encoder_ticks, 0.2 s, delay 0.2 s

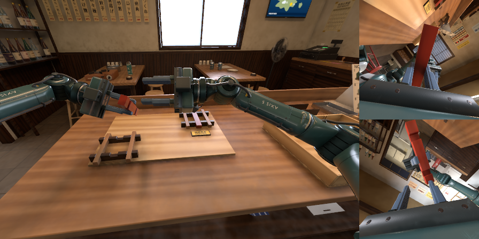R joints 76 48 -63 108 -45 28 -90, 484 -15 288, 22 98 0, -70 15 -70, 49. L joints 98 33 -95 66 -10 75 -134, 524 42 229, -28 -92 -27, 55 -38 74, 25. Torso joints 262. Base. Head -13 31. Camera 117 -20 414, 84 -19 -52, -22 -97 0
2917,2591,1330,3272,1539,2361,1019,49,3161,2420,964,2797,1934,2901,518,25,262,0,0,2048,1901,2401

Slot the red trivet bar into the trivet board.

2901,2610,1348,3279,1552,2376,1006,70,3216,2363,886,2715,1814,2988,465,0,264,0,0,2048,1902,2401
